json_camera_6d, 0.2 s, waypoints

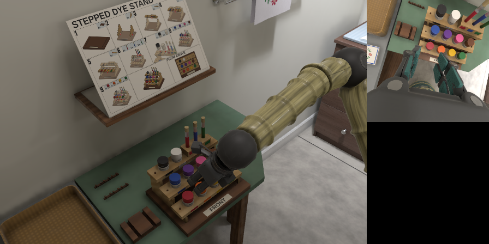R 53 162 943, -28 44 85, 76 -44 48, 42. Base. Camera 976, -4 -77 -63
{"arm": {"position": [0.053, 0.162, 0.943], "rotation": [-0.586, -0.781, 0.214, 0.759, -0.438, 0.482], "gripper": 0.042}, "base": [0.000, 0.000, 0.000]}

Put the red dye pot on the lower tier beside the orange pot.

{"done": true}
